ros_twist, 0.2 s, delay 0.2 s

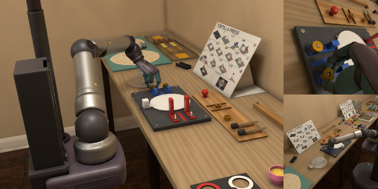R 406 486 50, 0 0 -100, 68 -73 0, 21, tips 13 28 125, 24 64 125, 6 64 125, -10 43 56, -22 42 51. Base. Camera -15 -1067 682, 21 90 -39, 96 -26 -7

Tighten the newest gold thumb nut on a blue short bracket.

twist: {linear: {x: -0.003, y: -0.004, z: 0.003}, angular: {x: 0.01, y: 0.00, z: 1.98}}
gripper: {position: 0.030}
thumb: {thumb_x: 0.000, thumb_y: 0.000, thumb_z: 0.000}
index: {index_x: 0.000, index_y: 0.000, index_z: 0.000}
middle: {middle_x: 0.000, middle_y: 0.000, middle_z: 0.000}
ring: {ring_x: 0.000, ring_y: 0.000, ring_z: 0.000}
little: {little_x: 0.000, little_y: 0.000, little_z: 0.000}
cmd_vel: {linear: {x: 0.000, y: 0.000}, angular: {z: 0.00}}
